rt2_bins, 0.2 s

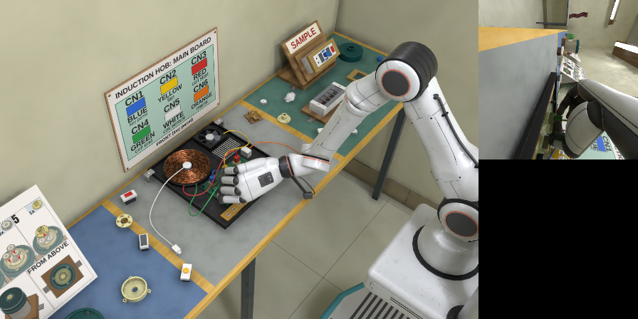R 663 186 39, 84 13 -52, -5 99 17, 4, tips 24 49 154, 26 85 156, 9 62 102, -14 58 89, -31 56 82. Base. Camera 10 858 1153, 45 -51 -73, -75 -66 0

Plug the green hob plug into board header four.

0 121 129 133 128 133 128 235 128 126 128 127 130 128 128 129 130 128 128 131 128 128 129 128 128 128
